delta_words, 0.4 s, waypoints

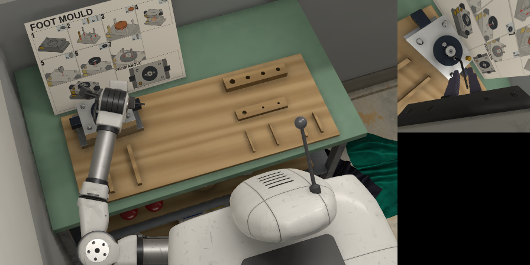R -211 1528 937, -5 84 53, 6 -53 85, 20. Base. Camera 1684, 0 88 48, 100 -1 0

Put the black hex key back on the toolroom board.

R right 2 down 5 near 15 tipaway 27 cw 2 tipleft 2 B500500500
